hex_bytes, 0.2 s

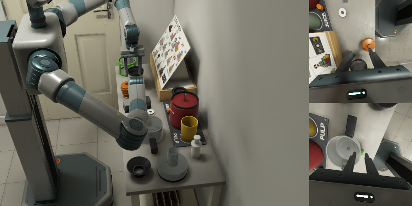R -80 1158 1238, 0 100 0, -96 0 -27, 34. L -120 1083 1606, 0 100 0, -98 0 -18, 64. Base. Camera 1242, 0 63 78, 100 0 0

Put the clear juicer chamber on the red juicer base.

804808870800800800BB5800800800800800800809800800800
